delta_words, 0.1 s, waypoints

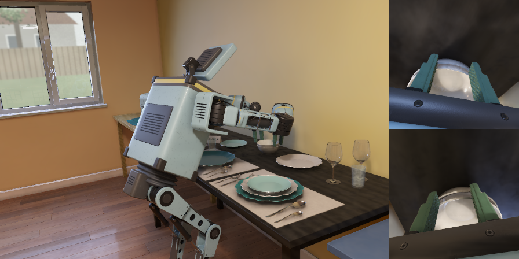R 465 495 1800, -6 99 10, -80 1 -60, 47. L 376 495 1917, 7 99 -9, 80 0 60, 47. Base. Camera 566, -1 21 98, 100 7 0

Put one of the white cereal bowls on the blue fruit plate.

R left 7 up 1 away 7 tipaway 1 ccw 1 tipleft 1 close 1 L right 3 up 1 near 8 tipnear 1 tipright 1 close 1 B500500500
